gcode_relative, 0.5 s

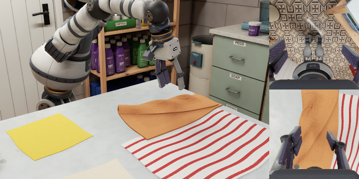R 511 -463 102, 22 11 -97, 77 -63 10, 60. L 344 -8 196, 0 0 -100, 0 -100 0, 120. Camera 543 -1384 451, -15 91 -38, 99 16 -1

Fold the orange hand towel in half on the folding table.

T1 G91 G1 X-92.3 Y-39.9 Z-3.8 A8.5 B18.1 C-22.0 S60.5
